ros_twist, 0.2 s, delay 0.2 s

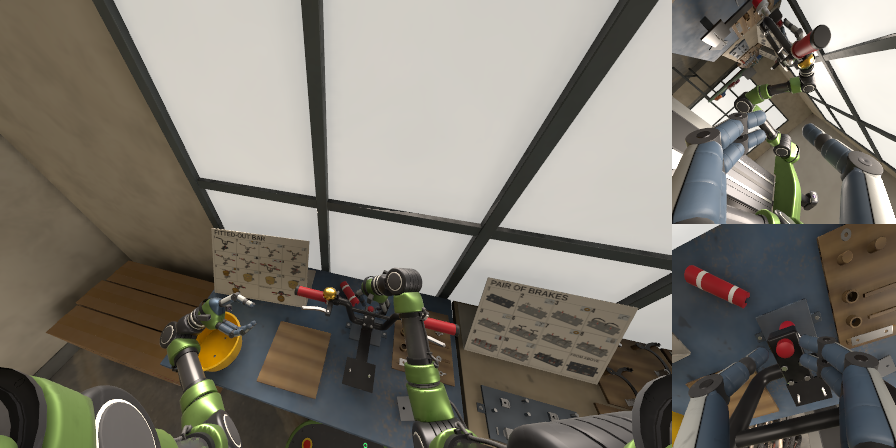R 485 -120 940, 0 0 -100, -50 -87 0, 33, tips 0 -26 146, 12 25 146, -12 25 147. L 401 259 1053, -8 -99 9, 73 0 69, 40, tips 0 29 146, 12 -28 147, -12 -28 146. Base. Camera 115 2 1703, 72 1 -69, 1 -100 0

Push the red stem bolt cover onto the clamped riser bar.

right_twist: {linear: {x: 0.000, y: 0.000, z: 0.000}, angular: {x: 0.00, y: 0.00, z: 0.00}}
right_gripper: {position: 0.034}
right_thumb: {thumb_x: 0.000, thumb_y: 0.000, thumb_z: 0.000}
right_index: {index_x: 0.000, index_y: 0.000, index_z: 0.000}
right_middle: {middle_x: 0.000, middle_y: 0.000, middle_z: 0.000}
left_twist: {linear: {x: 0.000, y: 0.000, z: 0.000}, angular: {x: 0.00, y: 0.00, z: 0.00}}
left_gripper: {position: 0.040}
left_thumb: {thumb_x: 0.000, thumb_y: 0.000, thumb_z: 0.000}
left_index: {index_x: 0.000, index_y: 0.000, index_z: 0.000}
left_middle: {middle_x: 0.000, middle_y: 0.000, middle_z: 0.000}
cmd_vel: {linear: {x: 0.000, y: 0.000}, angular: {z: 0.00}}
